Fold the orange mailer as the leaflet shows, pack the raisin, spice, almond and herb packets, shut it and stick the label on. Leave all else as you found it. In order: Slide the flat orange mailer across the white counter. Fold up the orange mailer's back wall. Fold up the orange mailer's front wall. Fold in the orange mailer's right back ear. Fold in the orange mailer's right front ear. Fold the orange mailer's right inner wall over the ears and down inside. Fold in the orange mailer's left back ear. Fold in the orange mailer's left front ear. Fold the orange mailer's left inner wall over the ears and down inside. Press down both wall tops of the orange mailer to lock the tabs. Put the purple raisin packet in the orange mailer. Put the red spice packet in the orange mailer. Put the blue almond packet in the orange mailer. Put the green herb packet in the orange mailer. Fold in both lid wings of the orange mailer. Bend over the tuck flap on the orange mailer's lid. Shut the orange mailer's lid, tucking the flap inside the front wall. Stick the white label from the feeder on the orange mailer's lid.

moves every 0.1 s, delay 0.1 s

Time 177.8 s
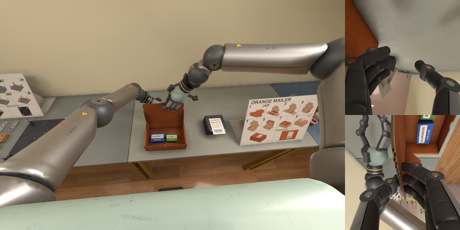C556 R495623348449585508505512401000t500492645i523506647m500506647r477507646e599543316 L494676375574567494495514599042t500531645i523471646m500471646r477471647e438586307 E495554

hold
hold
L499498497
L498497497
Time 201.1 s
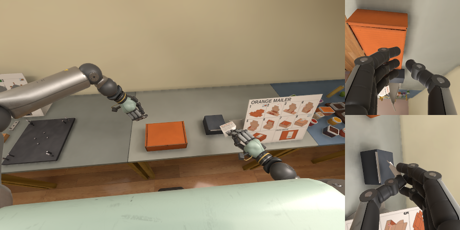C555 R579646321455528585498405531000t500495642i523499644m500508647r477499643e646562249 L459645348544590505490500599010t500515645i523487647m500487647r477487646e382566287 E495554

R500499497
hold
hold
hold
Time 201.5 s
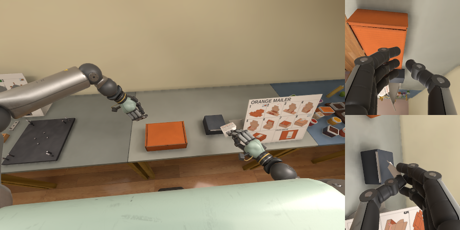C555 R579646321455528585498405531000t500495642i523499644m500507647r477499643e646562249 L459645348544590505490500599010t500515645i523487647m500487647r477487646e382566287 E495554

R488491500 L511503502492501504500
R475484500 L523507504485502509500
R468489501i500496498m500480489 L527507506481503512500e568483549
R464497502 L524507505480504514500e581475547
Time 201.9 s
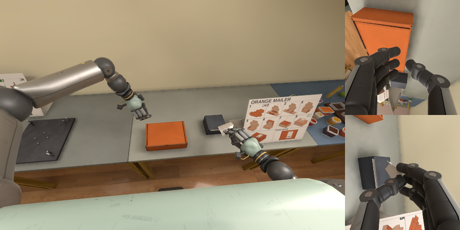C555 R572642322456528585498405530000t500495642i523499644m500507647r477499643e647562250 L465648349536593490491514599010t500515645i523487647m500487647r477487646e392565296 E495554

R462500501500499500500 L521504504482503513500e586477538
R463500500 L518504503486502510500e581487523
R464500499e490526521 L515505501488502508500e584497514
R461501499 L512503501491502506500e581506505
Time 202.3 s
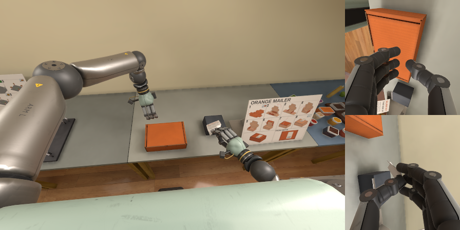C556 R556643322455529585498405531000t500495642i523499644m500507647r477499643e643572255 L473651350519591464491538592010t500515645i523487647m500487647r477487646e425557312 E495554

R455501501 L508498503
R448502501 L503499500500500501500
R446501501t500510495i500497499m500479489
R445501501500499500500 L497500497
